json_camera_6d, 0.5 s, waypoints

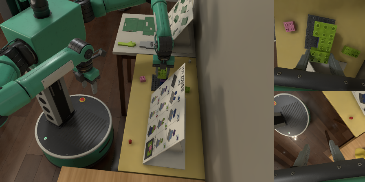R -203 -14 1052, 1 65 76, 80 45 -40, 51. L 140 -92 1348, 1 66 75, 99 7 -7, 47. Camera 1061, 0 -66 -75
{"right": {"position": [-0.203, -0.014, 1.052], "rotation": [0.605, -0.607, 0.516, 0.796, 0.453, -0.401], "gripper": 0.051}, "left": {"position": [0.140, -0.092, 1.348], "rotation": [0.101, -0.748, 0.655, 0.995, 0.071, -0.072], "gripper": 0.047}}

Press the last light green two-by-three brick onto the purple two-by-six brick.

{"right": {"position": [-0.203, -0.014, 1.052], "rotation": [0.605, -0.607, 0.516, 0.796, 0.452, -0.401], "gripper": 0.051}, "left": {"position": [0.140, -0.090, 1.351], "rotation": [0.101, -0.748, 0.656, 0.995, 0.070, -0.072], "gripper": 0.037}}
